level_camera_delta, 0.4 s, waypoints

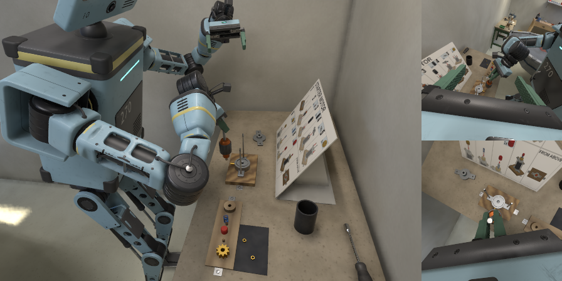R 3 485 771, 42 88 22, 47 0 -88, 10. L 33 257 936, 1 39 -92, -100 0 -1, 110. Base. Camera 695, -5 57 82, 100 9 0

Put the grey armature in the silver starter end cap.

R553506508500496500490 L500500500500500500500 B500500500
